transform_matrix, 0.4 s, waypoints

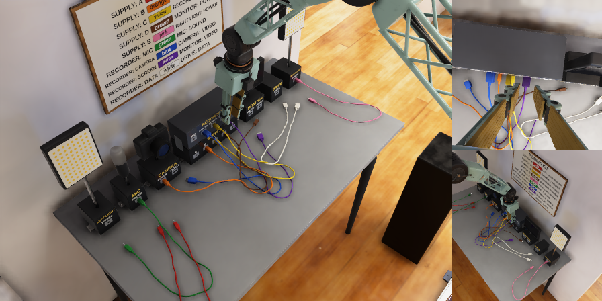R 992 -47 154, 17 0 -98, -1 -100 0, 36. Base. Camera 211 726 1168, 49 -46 -74, -72 -69 -4
matrix: 0.985 -0.010 0.173 0.992 -0.010 -1.000 0.002 -0.047 0.173 -0.004 -0.985 0.154; gripper: 0.036
base: 0.000 0.000 0.000

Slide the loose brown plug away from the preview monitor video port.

matrix: 0.953 -0.253 0.165 0.983 -0.258 -0.966 0.010 -0.069 0.156 -0.052 -0.986 0.157; gripper: 0.019
